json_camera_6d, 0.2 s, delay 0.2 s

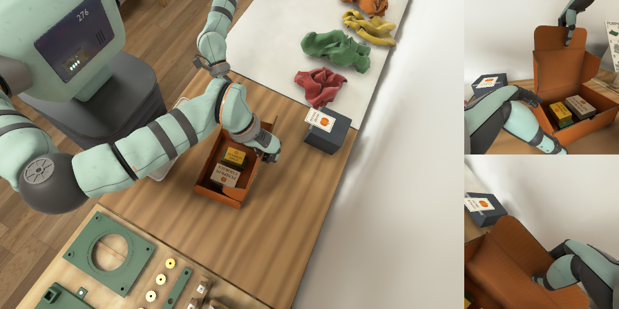R 72 0 601, -6 39 92, 93 35 -9, 0, tips 12 35 104, 17 44 105, 3 45 105. L -25 -125 766, -29 88 38, -92 -36 13, 79, tips 12 6 105, 18 -85 105, 3 -86 105. Base. Camera 780, 6 -38 -92
{"right": {"position": [0.072, 0.000, 0.601], "rotation": [0.359, -0.853, 0.380, 0.932, 0.351, -0.091], "gripper": 0.000, "thumb": [0.012, 0.035, 0.104], "index": [0.017, 0.044, 0.105], "middle": [0.003, 0.045, 0.105]}, "left": {"position": [-0.025, -0.125, 0.766], "rotation": [-0.255, 0.315, -0.914, -0.922, -0.363, 0.132], "gripper": 0.079, "thumb": [0.012, 0.006, 0.105], "index": [0.018, -0.085, 0.105], "middle": [0.003, -0.086, 0.105]}, "base": [0.000, 0.000, 0.000]}

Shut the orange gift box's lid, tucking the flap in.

{"right": {"position": [0.072, 0.002, 0.610], "rotation": [0.358, -0.852, 0.381, 0.931, 0.354, -0.085], "gripper": 0.000, "thumb": [0.016, 0.059, 0.091], "index": [0.017, 0.029, 0.097], "middle": [0.004, 0.035, 0.100]}, "left": {"position": [0.034, -0.084, 0.785], "rotation": [-0.160, 0.299, -0.941, -0.939, -0.339, 0.052], "gripper": 0.079, "thumb": [0.013, 0.006, 0.105], "index": [0.018, -0.084, 0.105], "middle": [0.003, -0.085, 0.105]}, "base": [0.000, 0.000, 0.000]}
